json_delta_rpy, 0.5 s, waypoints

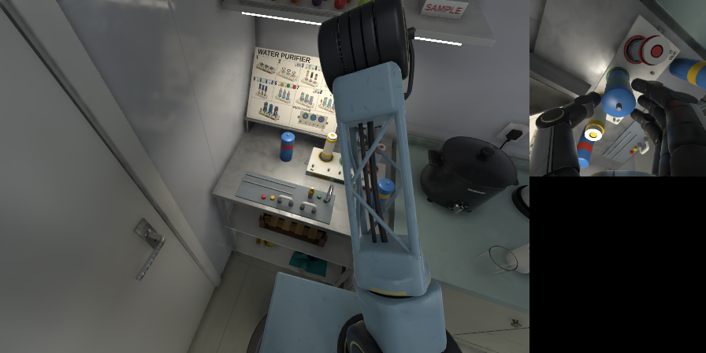R 777 37 977, -1 0 -100, -90 -44 1, 64, tips 0 -42 176, 30 31 176, 0 46 179, -30 36 177. Base. Camera 11 222 1674, 57 15 -81, 25 -97 0

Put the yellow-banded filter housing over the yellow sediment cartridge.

{"arm": {"position": {"x": 0.1, "y": 0.3, "z": 6.8}, "grip": 0.47, "thumb": {"thumb_x": 0.0, "thumb_y": -6.4, "thumb_z": -0.1}, "index": {"index_x": 0.0, "index_y": 13.8, "index_z": 1.4}, "middle": {"middle_x": 0.0, "middle_y": 1.7, "middle_z": -0.4}, "ring": {"ring_x": 0.0, "ring_y": 10.3, "ring_z": 0.9}}, "base": {"forward": 0.6, "left": 0.0, "turn_left": 0.0}}
